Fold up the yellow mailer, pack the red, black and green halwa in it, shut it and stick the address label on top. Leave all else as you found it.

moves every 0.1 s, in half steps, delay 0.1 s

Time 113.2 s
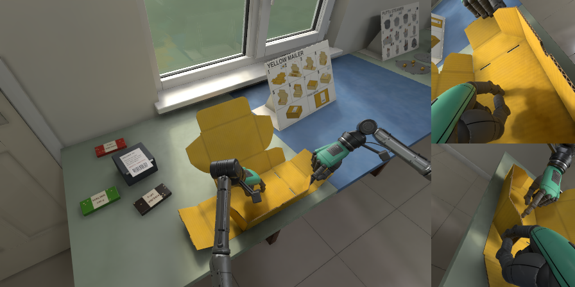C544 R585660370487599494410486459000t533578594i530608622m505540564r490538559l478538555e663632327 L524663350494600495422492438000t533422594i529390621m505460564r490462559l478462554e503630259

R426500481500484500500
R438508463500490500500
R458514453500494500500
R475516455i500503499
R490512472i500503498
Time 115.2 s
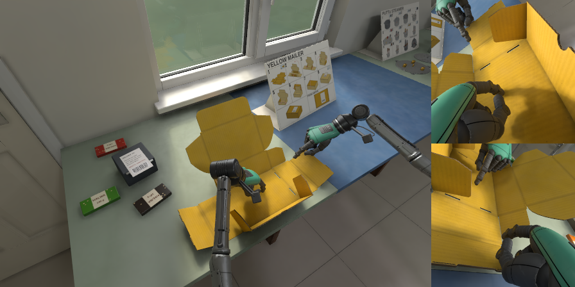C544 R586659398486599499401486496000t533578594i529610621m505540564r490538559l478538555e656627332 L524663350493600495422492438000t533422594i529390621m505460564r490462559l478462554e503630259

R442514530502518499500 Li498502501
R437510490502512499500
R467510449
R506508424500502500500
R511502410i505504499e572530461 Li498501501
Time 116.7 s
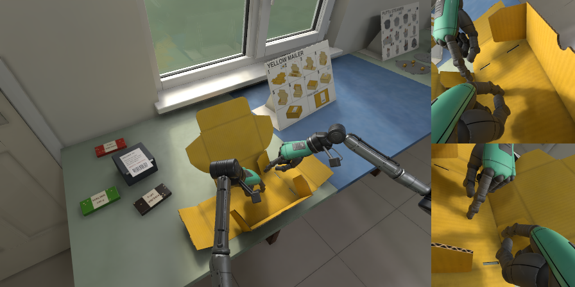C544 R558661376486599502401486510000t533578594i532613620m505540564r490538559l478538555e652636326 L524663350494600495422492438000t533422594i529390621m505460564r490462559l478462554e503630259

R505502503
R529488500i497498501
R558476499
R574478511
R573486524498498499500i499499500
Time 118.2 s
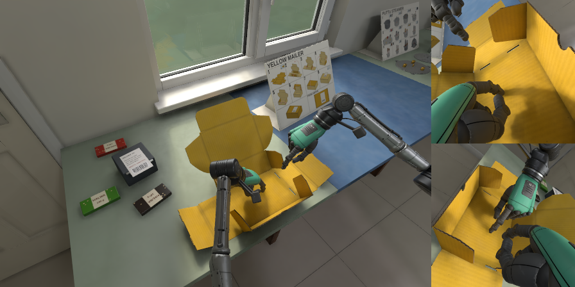C544 R564638370503600503408504460000t533578594i529610621m505540564r490538559l478538555e642619337 L524663350493600495422492438000t533422594i529390621m505460564r490462559l478462554e503630259

R465476493502478491500
hold
hold
hold
hold
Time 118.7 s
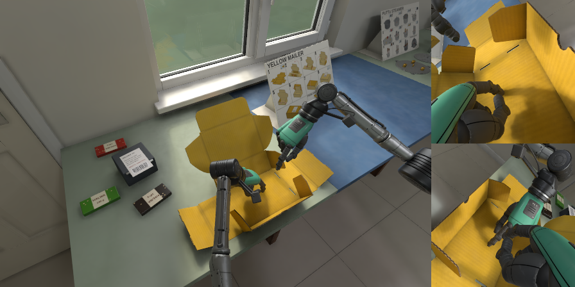C544 R558634369508600505415509449000t533578594i529610621m505540564r490538559l478538555e636615339 L524663350494600495422492438000t533422594i529390621m505460564r490462559l478462554e503630259

hold
R499504504
R499506504
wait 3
Rt500498503i500500501m500500501
Rt499484515i498499501m500498511r500498504l500499501
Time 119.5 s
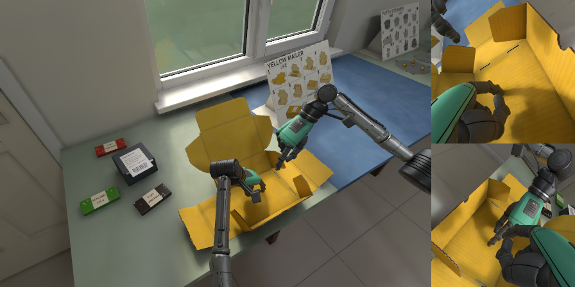C544 R558634369508600505415509449000t533578595i529610621m505540564r490538559l478538555e636616339 L524663350494600495422492438000t533422594i529390621m505460564r490462559l478462554e503630259

Rt493453531i495497503m500511541r499499528l502496514 Li499502502
Rt489426528i493495502m499541557r497526557l500505540
Rt487431516i494496502m499565548r497561557l496539552
Rt487449500i497498501m499557523r498564535l491569534 Li499501500
Rl496558511 Li498501500
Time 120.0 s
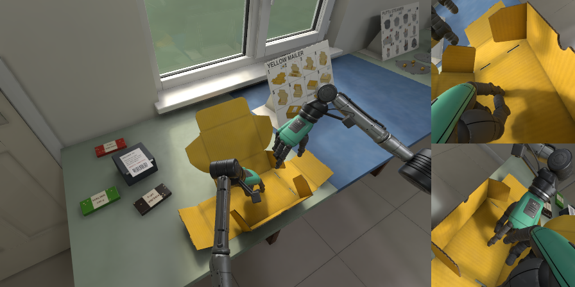C544 R558634369508600505415509449087t519499626i521606624m504595626r487586623l477570609e636616339 L524663350494600495422492438000t533422594i529390622m505460564r490462559l478462554e503630259

Rt496489497m500512499r500518498l496533494 Li498502501
Rr500510498l500511495 Li498501500
Rt500508501i500494502m500495500r500496499l500491504 L501502498492500508500
Rt500511501i500489501m500489500r500489500l500491504 L501460496493502506500
Rt500511501i500488501m500488500r500488500l500491504 L498416494497502505500i500503501
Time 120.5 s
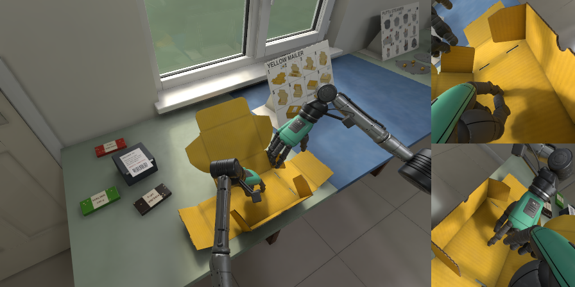C544 R558635369508600505415509449090t515495625i521600626m504600626r488597622l472594608e636616339 L525661350493599493422490439000t533422594i527390622m505460564r490462559l478462554e503629260

Rt500511500i500489500m500489500r500489500l500496501 L495388491502502501500i501501500
R499508496t500506500i500490500m500490500r500495500l500497501 L487398483505504495500i502499500
R495526497t500504500i500496500m500495500r500495500 L473416476508504490500
R493542498t500504500i500497500m500495500 L454442469510506483500e467490472
R493546496t500503500i500501500m500499500 L437462461514508475500
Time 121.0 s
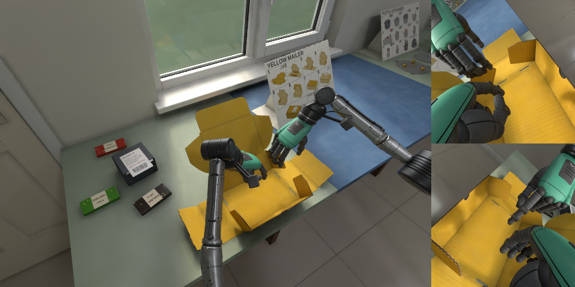C544 R557639369508600505415509449067t515505625i521588626m504588626r488587622l473586610e636617338 L519637345499600500419499441000t533422594i529390622m505460564r490462559l478462554e497623258

R493544496t500512500i500495500m500497500 L423478455519508470500
R495542495t499500500i500501500m500499500 L415490449521508469500
R495542497t500509500i500496500m500496500 L410496446521508469500
R495544497t500496500i500500499m500500499l499503499 L411498448520508468500
R493544496i500499500m500501500 L418500452520506468500
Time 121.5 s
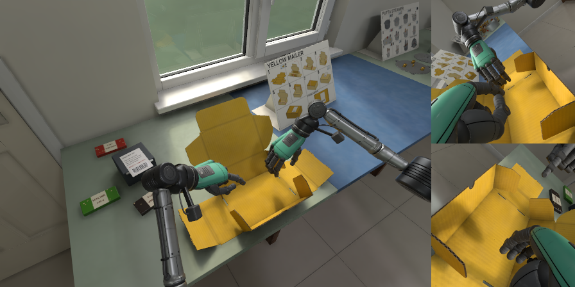C544 R555650368508600505414509449056t515513625i521585626m504584625r488586622l473587610e636622336 L499633333527595517420532450000t533422594i529390622m505460564r490462559l478462554e491627244

R495544495i500501500 L425504454518502468500
R497542497 L434506456518500468500
R500540500 L440506456520498468500
R500540500 L445508459521498469500
R500540500 L450510460519496470500
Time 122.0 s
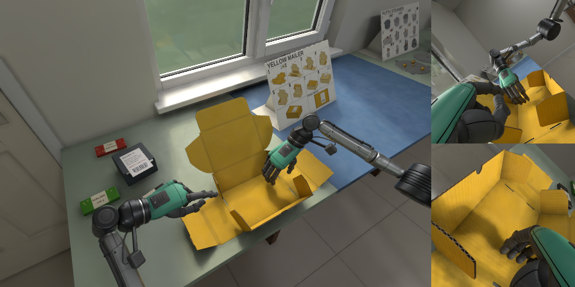C544 R554661368508600505414509449062t515509625i521586626m504586626r488586622l473587610e636626334 L482634322552578534434562459000t533422594i529390622m505460564r490462559l478462554e490630237

R500532500 L463508471514498475500
L482506486
L494504502501500496500
Ri500503500
Rm499503500
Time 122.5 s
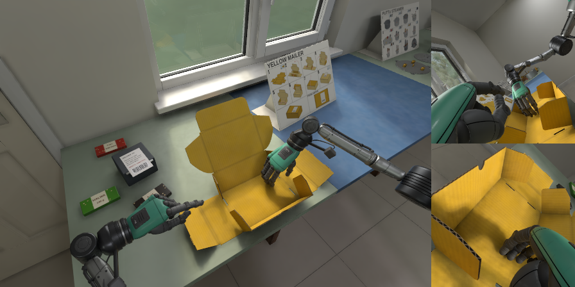C544 R554662367505600504414506449060t515509625i521584625m504584625r488586622l473587610e636626333 L478634318561569539442572462000t533422594i529390622m505460564r490462559l478462554e490630237

hold
Ri500504501
Rm499504501 L499498504
hold
Ri500505501
Rm500503501
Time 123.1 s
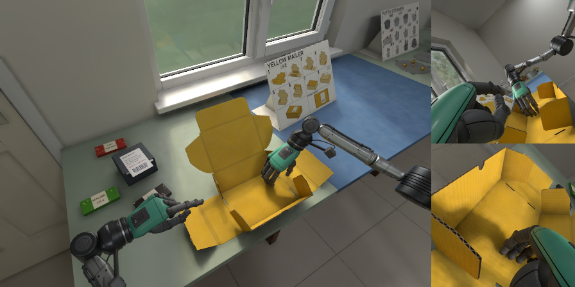C544 R554662368504600503414506449061t515508625i521584625m504586625r488586622l473587610e636627333 L478634319560569539442572462000t533422594i529390622m505460564r490462559l478462554e490630237

hold
Ri500506501m500503501
Lt500507508i499501500m500501504r500501501
Ri500506500 Lt497528524i496502501m500500523r500504512l501503505
R502526499 Lt491557532i494503502m499474553r499492544l501503527
Ri499507500 Lt485578522i493503502m499441555r498458561l498480550
Ri499507500 Lt487560509m499442537r498430549l492441546
Lt490539497m500461511r498437521l492431522
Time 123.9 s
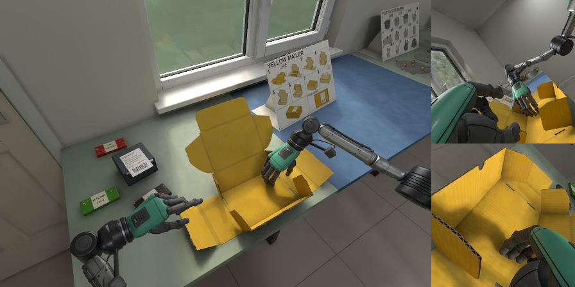C544 R554662367504600503414505449061t515508625i521584626m504586625r488586622l473587610e636627333 L478634319560569539442572462061t522485628i522393624m504425622r489445614l477459594e490630237

Ri500508500m501502501l499503499 Lt495517496m500481500r499465501l497455501
Lm500489499r500488498l500482494
Lt499504499r500496499l501494496
Ri499509499m501502500
hold
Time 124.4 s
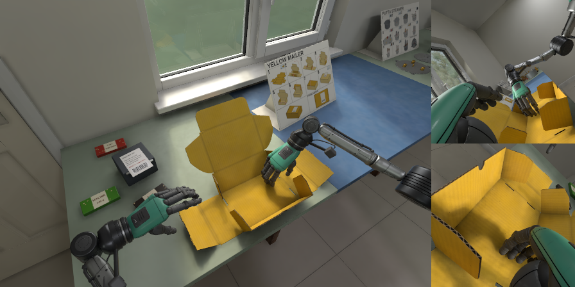C544 R554662368504600504414506449062t515508625i521584626m504586625r488586622l472588610e636627333 L478634319560569539442572462096t515512623i521394624m504394625r488393622l473399604e490630237

hold
Rm501501501 L494544508t500496501i500508501m500506500r500505500l499502501
Ri499509500 L494584514
Ri499509500 L508594523499502498500i500506501m500506500
L526576526501506498500t500496501i500502501m500501501r500504500
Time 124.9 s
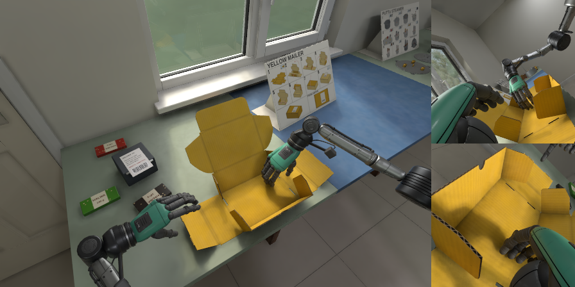C544 R554662368504600504414506449062t515508625i521584625m504586625r488586622l472588610e636627333 L478646321561569539442573463093t515508624i521402625m504399625r488398622l472403606e492631240

Ri499510500 L541546530501506498500t500491502i500503501m500502501
L552522531501506498500t500497500i500501500m500501500
L557506532501506498500t500495501i500503500m500503500
Ri499510500m501500502l500502499 L552504531499506498500t500495501i500504501m500503500r500506500l500502501
L538502525500504500500t500502499i500498500m499500500r499500500l500497499
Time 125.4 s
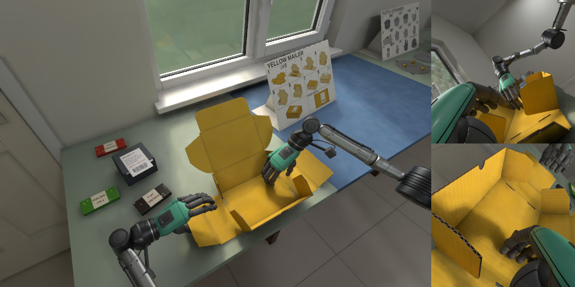C544 R554662368504600504414506449062t515508625i521585625m504586625r488586622l472588610e636627333 L491652328565567536442574467083t515502625i521405626m504402626r488402622l472404607e497635244

Ri499511500 L523502516t500504499m500499500r500499500
Rl500502499 L513492511t500506498
Rm500500501 L511480509499500498500t500504499e498502494
L511470509503500495500
Ri499509499 L511466509504500493500
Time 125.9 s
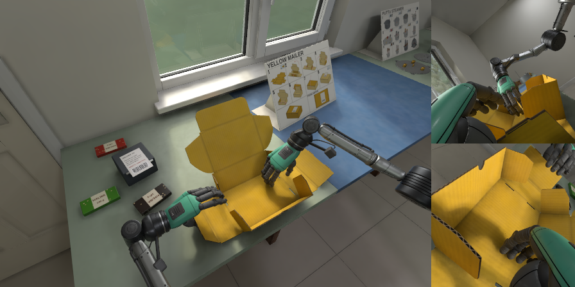C544 R554662368504600504414505449063t515508625i521586626m504586626r488586622l473585610e636627333 L496649331566566536442575468093t515509623i521402626m504401626r488401622l473402606e498637244

L516464512507500488500t500497501
L521464515508500483500t500495501
L523468516509500481500t500493502
L528472519511500478500t500491502
L528480519513500478500t500490502
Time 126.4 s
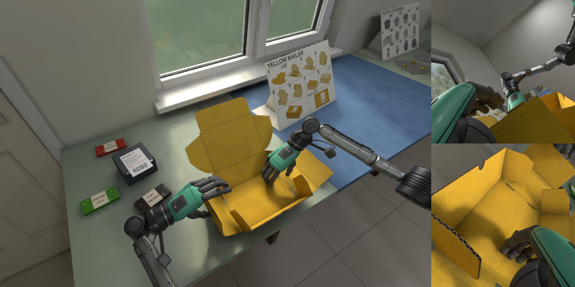C544 R554662367504600504414506449062t515508625i520586625m504585625r488586622l473585610e636627333 L501638333573554541452584474092t515509623i521402626m504401626r488401622l473402606e501639245

L528488519512500476500t500491502
Ri500508500 L526494518511500478500
Rm500500501 L526498518511500480500
Ri501507500 L521502515511500480500t500499500
L516506512507500481500
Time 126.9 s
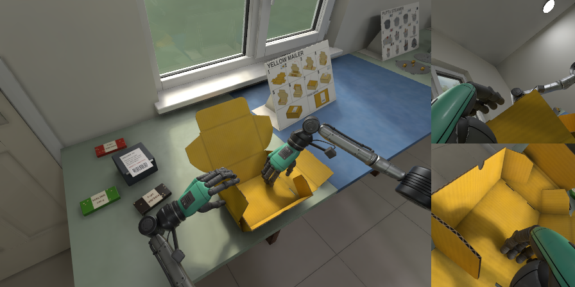C544 R554662368504600504414505449063t515508625i520587626m504586625r488586622l473585610e636627333 L508635337581536545468593483084t515501625i521402626m504401626r488401622l473402606e508642248

Ri501506499 L509506510505500488500t500501500
Lt501503500
hold
Ri501506500m500501501 Lt501503499
Lt500502499
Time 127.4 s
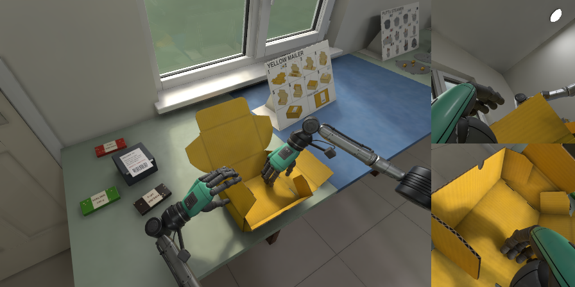C544 R554662367504600504414506449063t515508625i521587625m504585625r488586622l473585610e636627333 L509635338583531546473595485087t515503625i521402626m504401626r488401622l473402606e509643249

Ri501505501 Lt500502499
L501504502
Lt500501500
hold
Ri501504500
hold
Rm499501500
Ri502504500 L499504502t500493501i500505500m500505500r500505500l500505502
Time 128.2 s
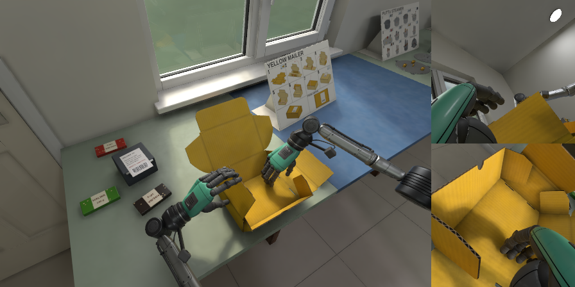C544 R554662368504600504414505449063t515508625i521587626m504585625r488586622l473585610e636627333 L509635338583531546473595485089t515506624i521402626m504401626r488401622l473402606e509643249

Ri502503500 L500510500t500488501i500510500m500511500r500510500l500510504
L499512498t500487500i500511500m500511500r500511500l500506502
L499510498t501497500i500499500m499500500r500504500l499500500
L499508498t501486500i500505500m500502500r500504500l500501500
L499508498t502474498i500512499m500507499
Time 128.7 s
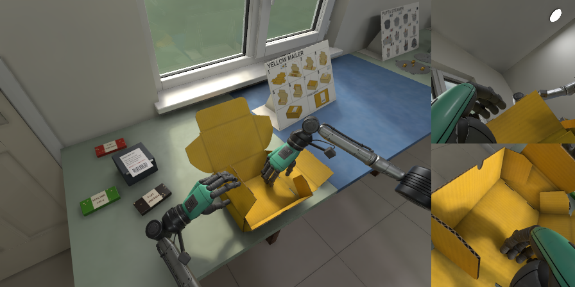C544 R554662368504600504414505449063t515508625i521587625m504585625r488586622l473586610e636627333 L509637337583531546473595485072t514496625i521409626m504409626r488411622l473412609e510643249

Ri501502500 L500508500498500501500t503465495i500520499m500512499
L502508499497500505500t503470494i500517498m500512499
L504508501493500512500t499517500i500492500m500498500l500500499
L507506502488500518500t498533503
L510504506486500525500t498539503l500500499
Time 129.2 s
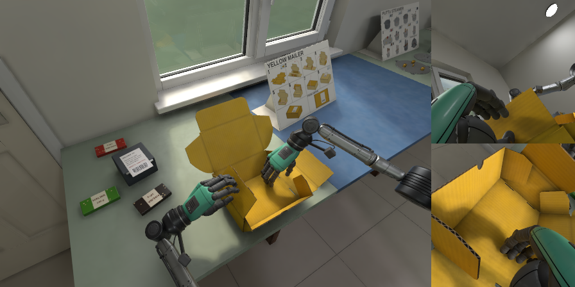C544 R554662368504600504414505449062t515508625i521586625m504585625r488586622l473586610e636627333 L510639336580539545465592481048t515481624i521419625m504417625r488414622l474418611e509644247

Ri501501501m499502501 L512508505483500530500t499527499i500496500l498494498
L512508505482500532500t500508499l498493498
L512508505480500534500t500494500e475488486
L512508507480500534500t500488501m500500501e474486488
Rm500502501 L512508507480500534500t500490501m500500501l500500499
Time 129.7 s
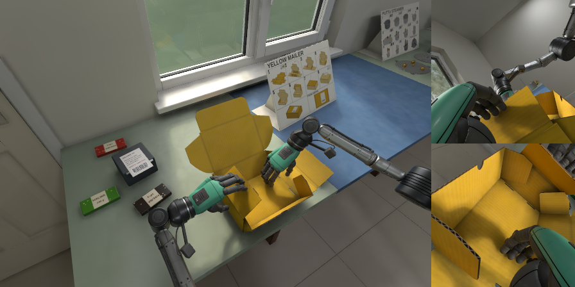C544 R554662367504600504414505449062t515508625i521586625m504585625r488586622l473586610e636627333 L513641337564568536441574467068t515497624i521415625m504414625r488414622l473416610e504641243

Ri502501501 L510508506485500527500
hold
Ri502500501 L501504502l499494498
Lm500503500
hold
R506516507500498492500t500504500i500497500m500495500r500495500l499500499 L499504502498500501500t500506500i500493500m500497500r500494500l500493498
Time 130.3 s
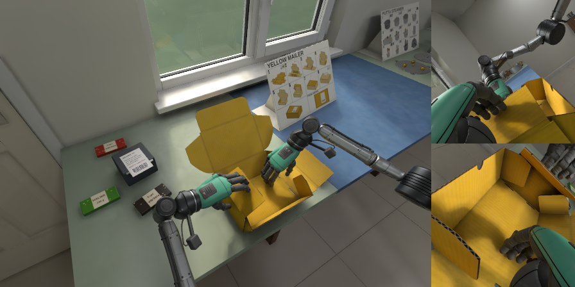C544 R554662368504600504414505449062t515508625i521586626m504585626r488586622l473586610e636627333 L514642337556577531433564463063t515492624i521415625m504412626r488414622l474416611e502640243

R507500517496496493500l499500499 L498504501497500503500t500510500i500489500m501491500r500490500l499489497
R505484528493496496500i500497500m500495500r500495500l499501499 L496504499497500505500m501490499
R503468532491496498500t500504500i500497500m500495500r500495500l499503498 L496504499497500505500m501491499l499492497
R502458531490494501500t500504500i500496500m500495500r500495500l499503498 L498502499497500505500i500499500m500495499l499495498
R502458529490494501500m500495500r500495500l499504498 L497502497
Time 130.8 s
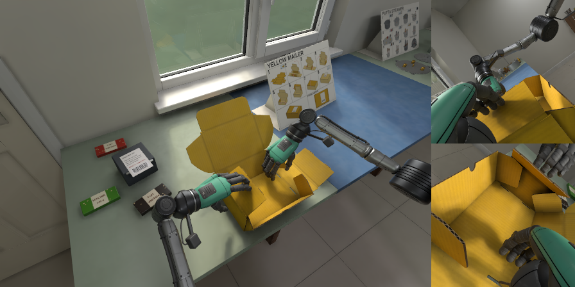C544 R555657374505600496416502445052t515514625i521582626m504579626r488579622l473583611e630620336 L513643337553579530431561461084t515502624i521404625m505401625r488404622l473404607e501640243

R501468520492496500500t500504500i500496500m500495500r500495500l499508498 L497502497499500502500
R501484510t500504500i500495500m500495500r500495500 L497502497499500502500m500501501
Rt500504500i500494500m500495500r500495500 L498502499m500502501
R500500500t499504500i500494500m500495500r500495500 L500502500499500502500m500504501
Rt499505500i500494500m500495500r500495500
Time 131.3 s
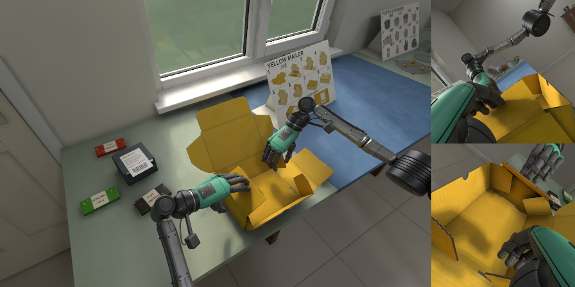C544 R555652376505600493417500444039t515519625i521574626m504571625r488571622l472590609e626615337 L512643336552581529430559461085t515502624i521404625m504400625r488404622l472403606e500639242

Rt500505500i500493500m500495500r500495500 Lm499505500
Rt500505500i500493500m500495500r500495500 Lm499505500
Rt500505500i500493500m500495500r500495500 Lm499506500
Rt500505500i500493500m500495500r500495500
Rt500505500i500493500m500494500r500495500 Lm500505501
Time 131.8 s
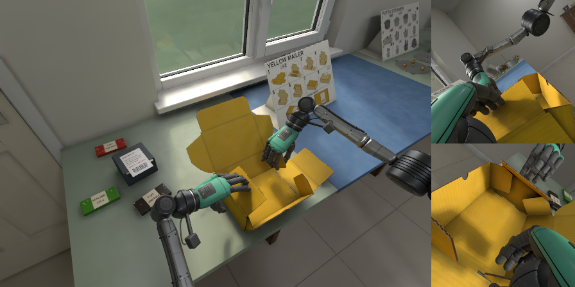C544 R555652376505600493417500444022t515526625i521564626m504563626r488563622l472590609e626615337 L512643336551581529429559461084t515502624i521404625m503403625r488404622l472403606e500639242

Rt500505500i500493500m500494500r500495500
Rt500505500i500493500m500494500r500495500
Rt500505500i500493500m500494500r500495500 Lm501504500
Rt500505499i500493499m500494499r500495500
Rt500506499i500494499m500494499r500495500
